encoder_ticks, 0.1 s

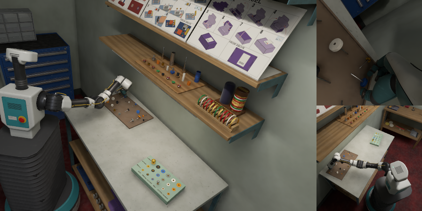R joints 64 35 48 46 -77 -72, 658 -522 31, 23 -25 -94, 73 68 0, 18, tips 15 24 124, 15 70 126, 7 43 74, -10 40 66, -22 39 60. Torso joints 238. Base. Camera -1106 -809 1189, 82 -1 -57, 7 -99 13
2781,2441,2597,2571,1171,1233,18,15,24,124,15,70,126,7,43,74,-10,40,66,-22,39,60,238,0,0,2048

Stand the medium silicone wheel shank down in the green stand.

2774,2439,2590,2571,1184,1226,18,15,24,124,15,70,126,7,43,73,-10,40,66,-21,39,59,238,0,0,2048
